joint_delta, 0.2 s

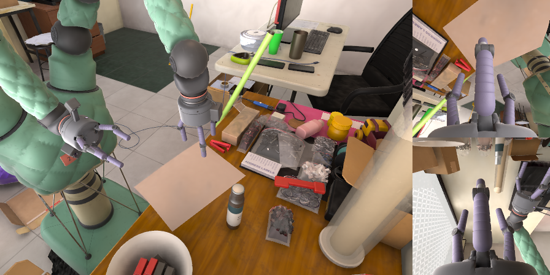R joints -25 4 71 112 27 -94 133, 454 -55 183, 100 -1 -5, -1 86 -50, 71. L joints -11 31 19 83 -32 54 14, 576 123 139, 4 10 -99, -30 -95 -11, 82. Torso joints 150. Camera 846 -292 582, -39 65 -65, 85 52 0

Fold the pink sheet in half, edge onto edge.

R503510499497497494502500 L501510486511497494503500 T476
